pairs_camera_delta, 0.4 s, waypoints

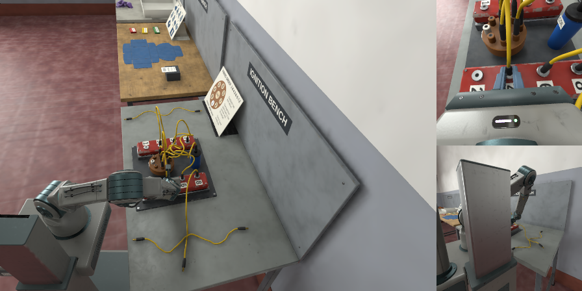R -262 174 1363, -26 -8 96, 96 -15 25, 13. Base. Camera 1210, 9 -70 -71

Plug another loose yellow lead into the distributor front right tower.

position x=+1 y=-1 z=-5 grip=+11 | base forward=+0 left=+0 turn_left=+0.0
